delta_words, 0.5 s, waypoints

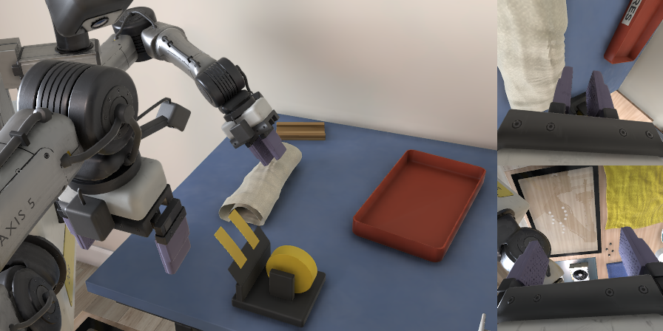R -133 367 452, 8 98 19, 92 0 -40, 94. L 28 563 953, 56 79 -25, 72 -62 -32, 22. Base. Camera 669, -2 53 85, 100 3 0

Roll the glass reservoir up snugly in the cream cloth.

R right 0 cw 1 L left 39 down 26 away 26 tipaway 12 tipleft 28 B500500500
